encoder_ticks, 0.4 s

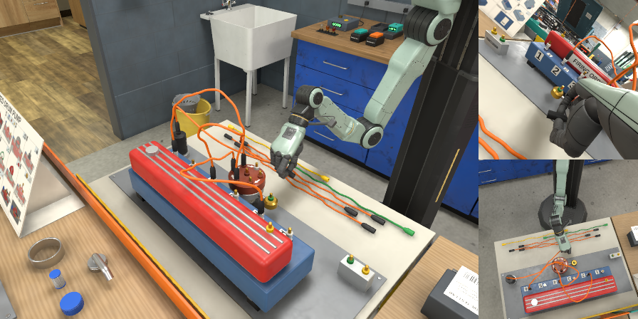R joints -9 17 116 19 -94 -20, 609 168 892, 7 5 -100, 79 60 9, 1, tips 22 42 128, 25 70 130, 8 55 75, -14 52 67. Torso joints 568. Base. Camera 982 1008 1618, -20 -78 -59, -97 25 -1
1949,2245,3364,2262,974,1815,1,22,42,128,25,70,130,8,55,75,-14,52,67,568,0,0,2048

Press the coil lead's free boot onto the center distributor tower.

1842,2235,3446,2047,1051,1610,0,26,70,110,30,43,111,8,55,75,-14,52,67,568,0,0,2048
